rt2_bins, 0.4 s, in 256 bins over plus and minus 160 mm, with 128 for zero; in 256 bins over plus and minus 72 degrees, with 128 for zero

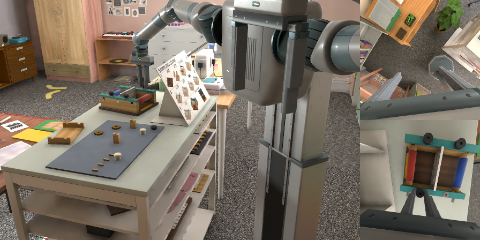R 101 -945 112, 0 0 -100, 57 -82 0, 26. L 384 418 496, 0 0 -100, 0 -100 0, 128. Base. Camera 780 899 698, -41 -83 -38, -89 45 -2

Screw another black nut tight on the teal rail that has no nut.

0 128 128 127 128 128 128 255 128 128 128 128 128 128 0 128 128 128
